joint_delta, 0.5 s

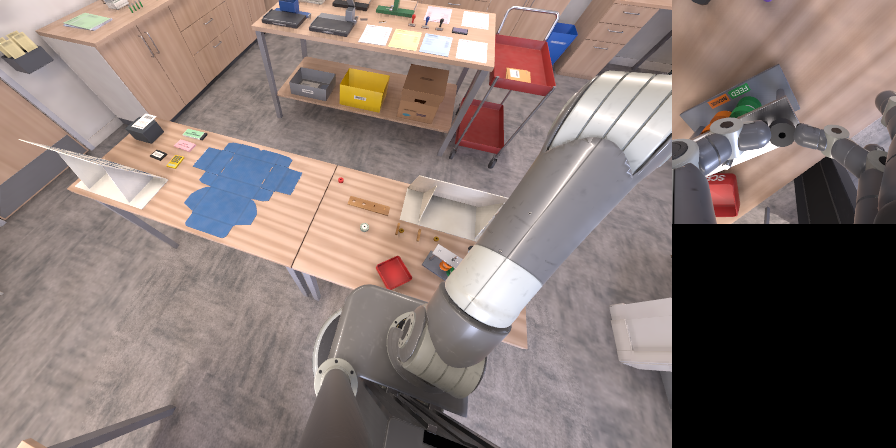R joints 9 37 -29 129 35 27 59, 380 -241 921, -2 -2 -100, -75 -66 3, 19, tips 0 -24 158, 30 95 176, 0 19 160, -30 99 175. Torso joints 872. Base. Camera 2 177 1722, 45 15 -88, 31 -95 0

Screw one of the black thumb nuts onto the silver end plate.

R506505507499508494496485t500507497i500501500m500489494r500500500 B500500500
